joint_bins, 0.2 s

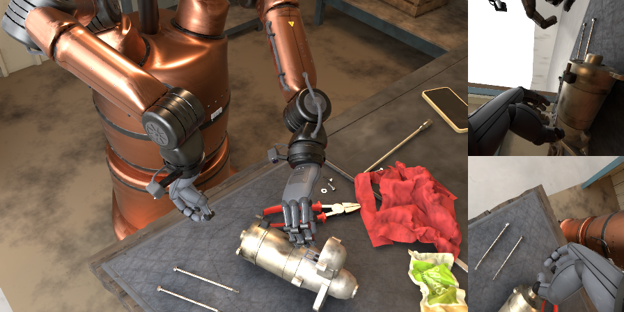R joints 32 50 42 74 132 -69 5, 590 -271 91, 62 20 -76, -76 -7 -64, 7, tips 14 26 91, 15 53 91, 6 37 62, -8 34 56. L joints -23 75 -10 51 -90 -16 38, 718 -153 90, 60 -11 -79, -31 88 -35, 45, tips 12 -10 104, 18 -68 105, 3 -68 105, -10 -69 102. Torso joints 24. Camera 1033 -567 750, -56 46 -69, 63 78 0

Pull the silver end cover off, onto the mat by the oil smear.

133 131 132 126 148 136 158 21 128 128 128 128 128 128 128 128 128 128 128 128 128 128 128 128 128 128 128 143 128 128 128 128 128 128 128 128 128 128 128 128 128
